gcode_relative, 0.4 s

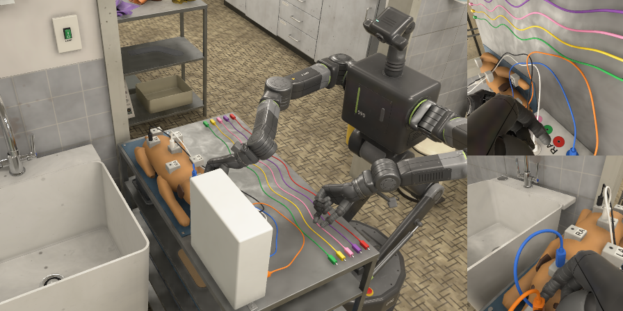R 734 -63 119, 54 16 -83, 25 -97 -3, 1, tips 15 35 124, 16 57 125, 7 45 63, -10 43 56, -22 42 51. L 570 257 155, 84 9 -54, 14 92 37, 10, tips 15 -29 124, 15 -64 125, 7 -44 74, -10 -40 66, -21 -39 59. Base. Camera 1389 915 1141, -48 -64 -60, -81 58 4

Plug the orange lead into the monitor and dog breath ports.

T1 G91 G1 X12.1 Y6.2 Z-4.9 A-1.4 B-0.5 C0.0 S0.0
T2 G91 G1 X0.0 Y0.0 Z0.0 A0.0 B0.0 C0.0 S10.0
